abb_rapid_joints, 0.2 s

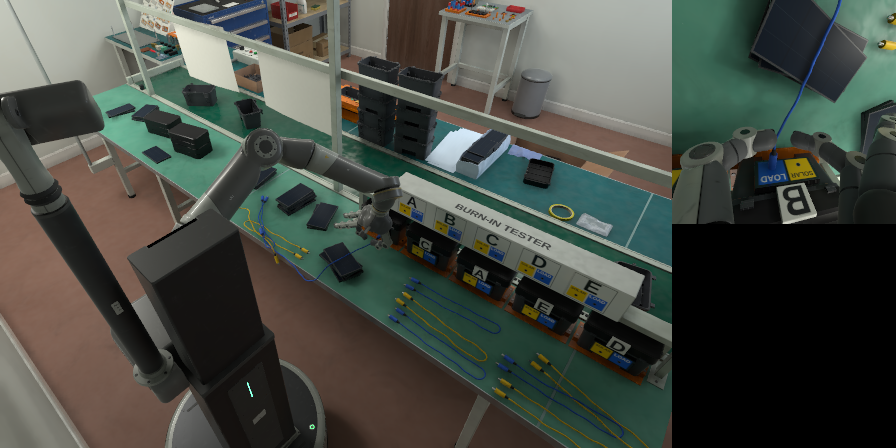R joints 79 59 -46 81 -99 -81 57, -59 -624 820, 25 -2 -97, 96 12 24, 16, tips 0 -21 158, 30 122 159, 0 18 160, -30 123 158. Torso joints 705. Base. Camera -714 204 1868, 52 -53 -68, -73 -68 -3
MoveAbsJ [78.8,59.1,-45.8,81.1,-99.1,-81.4,56.8], vmax, fine, tool0;
g_MoveTo 15.8;
Set_thumb [0.0,-20.9,157.7];
Set_index [30.3,122.5,159.0];
Set_middle [0.0,18.2,160.4];
Set_ring [-30.3,123.4,158.2];
Set_torso [704.8];
Set_base [0.0,0.0,0.0];

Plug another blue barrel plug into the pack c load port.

MoveAbsJ [71.3,53.7,-48.9,91.1,-101.1,-78.1,54.4], vmax, fine, tool0;
g_MoveTo 16.0;
Set_thumb [0.0,-21.1,158.5];
Set_index [30.3,125.3,156.2];
Set_middle [0.0,18.1,160.4];
Set_ring [-30.3,124.6,157.0];
Set_base [-0.2,0.0,0.0];
